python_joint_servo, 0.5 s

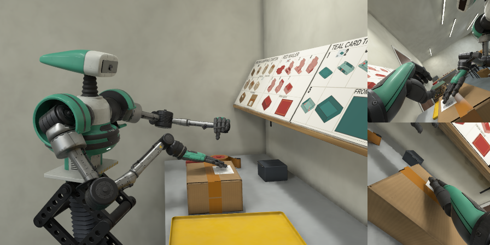R joints 37 12 -54 110 2 -76 39, 484 81 99, 24 8 -97, 90 37 25, 27, tips 56 104 74, 26 143 97, 8 148 108, -18 144 98, -40 123 85. L joints 62 56 -58 60 -8 88 84, 523 254 245, 3 -88 -48, -3 48 -88, 25, tips 15 -27 124, 21 -67 125, 4 -67 125, -12 -67 121, -27 -69 109. Torso joints 264. Base. Camera 736 -1134 503, -25 96 -14, 97 25 -6
right.servo_j([0.640, 0.209, -0.945, 1.918, 0.026, -1.321, 0.675])
right.gripper.move(0.027)
right.move_thumb(0.056, 0.104, 0.074)
right.move_index(0.026, 0.143, 0.097)
right.move_middle(0.008, 0.148, 0.108)
right.move_ring(-0.018, 0.144, 0.098)
right.move_little(-0.040, 0.123, 0.085)
left.servo_j([1.088, 0.973, -1.020, 1.051, -0.147, 1.538, 1.459])
left.gripper.move(0.025)
left.move_thumb(0.015, -0.027, 0.124)
left.move_index(0.021, -0.067, 0.125)
left.move_middle(0.004, -0.067, 0.125)
left.move_ring(-0.012, -0.067, 0.121)
left.move_little(-0.027, -0.069, 0.109)
torso.move(0.264)
base.move(0.000, 0.000, 0.000)

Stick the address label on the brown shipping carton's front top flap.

right.servo_j([0.634, 0.202, -1.008, 1.857, -0.011, -1.267, 0.732])
right.gripper.move(0.029)
right.move_index(0.026, 0.146, 0.095)
right.move_middle(0.004, 0.152, 0.104)
right.move_ring(-0.017, 0.145, 0.098)
left.servo_j([1.092, 0.965, -1.022, 1.036, -0.149, 1.545, 1.460])
left.move_index(0.021, -0.066, 0.125)
left.move_middle(0.004, -0.066, 0.125)
left.move_ring(-0.012, -0.066, 0.121)
left.move_little(-0.028, -0.069, 0.109)
